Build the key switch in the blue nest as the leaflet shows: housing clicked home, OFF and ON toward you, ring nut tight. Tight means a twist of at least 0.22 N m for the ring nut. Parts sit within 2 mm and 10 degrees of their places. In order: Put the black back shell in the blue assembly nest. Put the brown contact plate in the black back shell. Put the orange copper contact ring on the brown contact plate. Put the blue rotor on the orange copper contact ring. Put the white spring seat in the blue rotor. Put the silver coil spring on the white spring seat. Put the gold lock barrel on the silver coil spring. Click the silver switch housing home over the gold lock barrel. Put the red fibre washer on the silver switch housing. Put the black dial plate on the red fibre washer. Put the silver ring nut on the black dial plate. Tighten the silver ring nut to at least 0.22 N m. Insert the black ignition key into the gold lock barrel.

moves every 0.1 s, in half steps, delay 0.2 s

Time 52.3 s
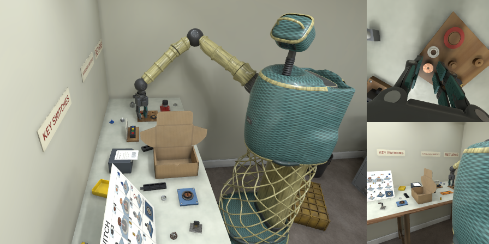C531 R437703616500600500586500552035e524572655

R502476500
R502470498
R500472498
R500484498
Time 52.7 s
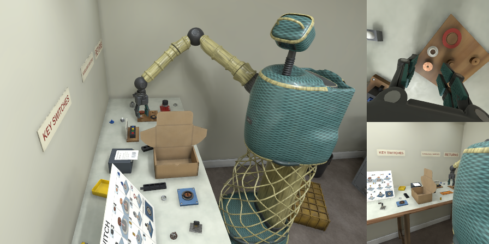C531 R438700616500600500586500552056e525571656

hold
hold
R500498500
hold
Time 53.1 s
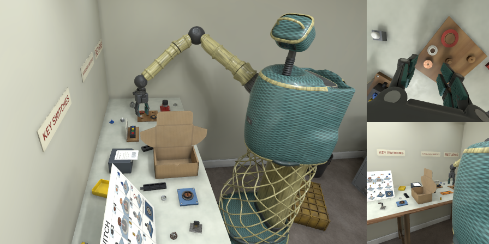C531 R437697616500600500586500552056e526569656

hold
hold
R500512500500500500479
R500526500
R502530500e490516501
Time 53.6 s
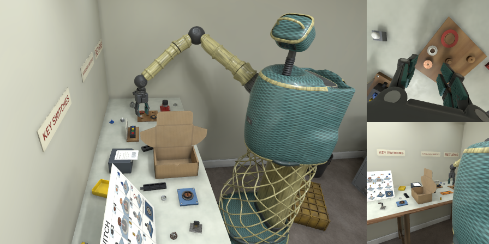C531 R437697616500600500586500552056e526569656

R500524498e494514503
R500512498
hold
hold
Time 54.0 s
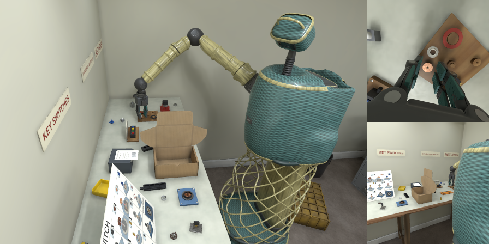C531 R437703616501600500586500552035e524572656

R502498500500500502484
hold
hold
hold
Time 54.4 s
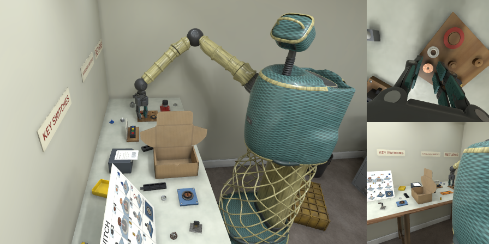C531 R437703616500600500586500552033e524572656

R500502498
hold
hold
hold
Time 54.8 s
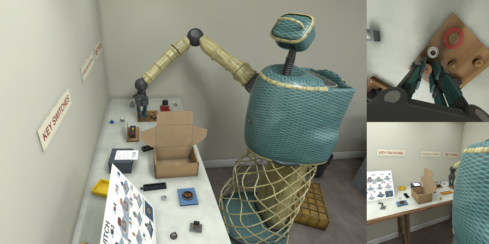C531 R437703616500600500586500552019e524572656

R500498500500500500516
hold
hold
hold
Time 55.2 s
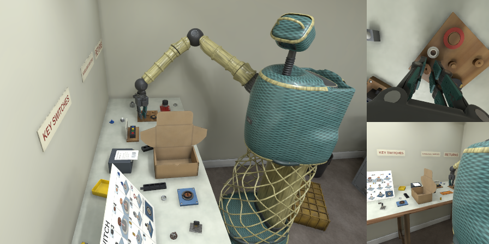C531 R437703616500600500586500552024e524572656

R502498498500500500521
R502490498
R500478498
R500470498
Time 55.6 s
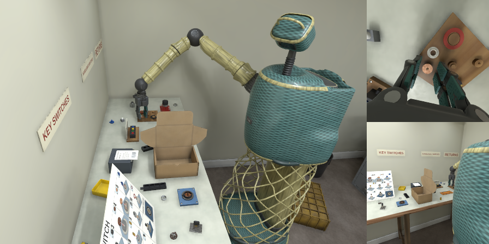C531 R438703616500600500586500552056e524572656

R500470500
R500480500
hold
hold
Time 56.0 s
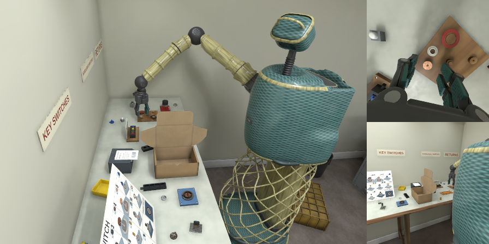C531 R437697616499600500586501552056e526569656

hold
hold
R502512498502500500479
R500526496e488516497
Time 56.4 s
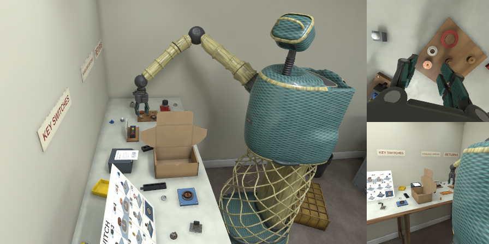C531 R437697616500600500586500552056e526569656

R500530496e488520499
R500526498e490516499
R500514498e494508497
R502504498e498502500
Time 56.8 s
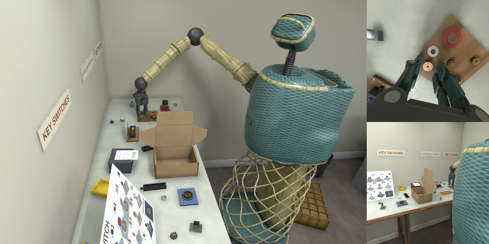C531 R437702616500600501586500552035e524571656

hold
hold
hold
R500500500
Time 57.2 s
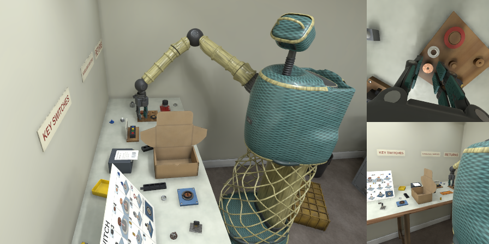C531 R438704616500600500586500552035e524572655

R500500500500498500484
hold
hold
hold
R500498500500500500497
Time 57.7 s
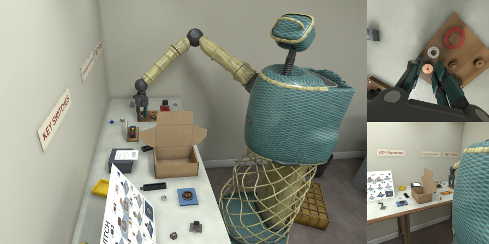C531 R437704616500600500585500552022e524572656

hold
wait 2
R500486498
R500468498
R501440494
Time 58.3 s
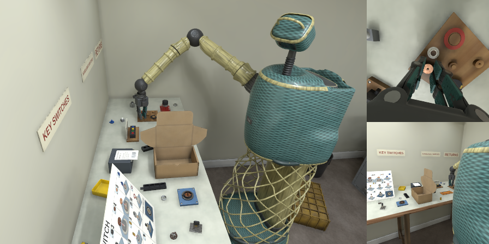C531 R437704616500600500585500552021e524572656

R499416488e526464504
R495396473500498498500e524458496
R490392455e518456482
R483408426500498500500e500460458
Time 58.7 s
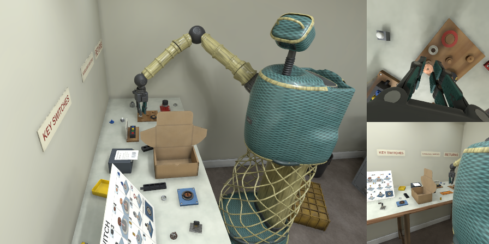C531 R437689614500600500585500552021e529565656

R477434405e482472440
R471464387500498500500e465486424
R468488376e454500413
R466500370500498500500e451508407
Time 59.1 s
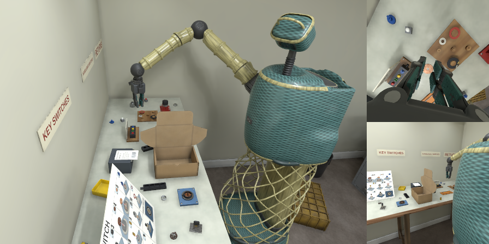C531 R434673601500600500584500553021e528559648

R468500368500496500500e453512405
R470500369e457516405
R470500371e459520406
R468500370498498502500e463522404
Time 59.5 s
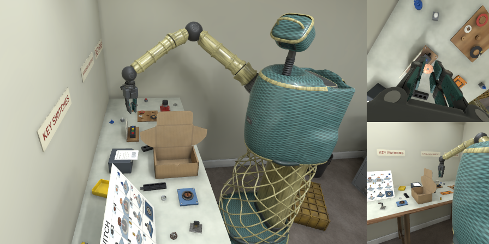C531 R426671570501600501583499555021e516561623

R466500370498496502500e465526400
R468500370e465534398
R470500371500498500500e471538399
R472500371500496500500e478540395
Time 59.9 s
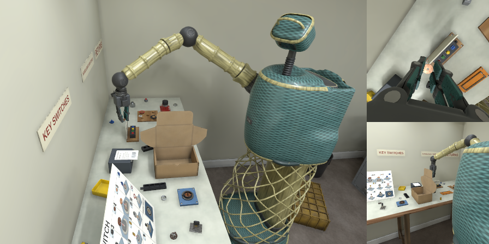C531 R419671546500600500582499557021e510565607

R478500369e482542396
R498500369498498502500e489532403
R520502373500498502500e500518412
R546500380500496502500e513498425
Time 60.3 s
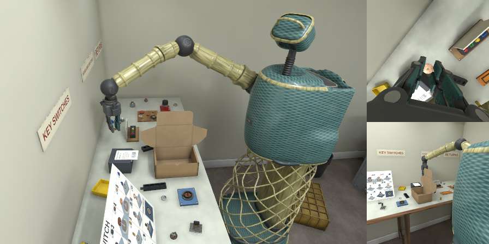C531 R413671514501600501581499558021e504575579

R569498390e521480444
R591498406498498502500e526462462
R606498422498496500500e529452473
R613498432500496500500e532448477
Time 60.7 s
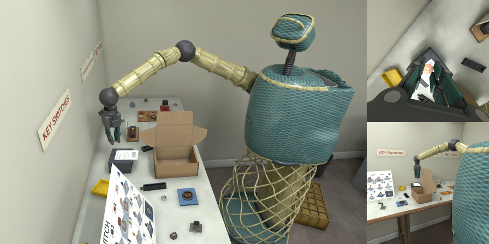C531 R424671489500600501580499560021e508572565

R615498435e535450475
R617500437500498500500e535454473
R617500437
R616498439498498498500
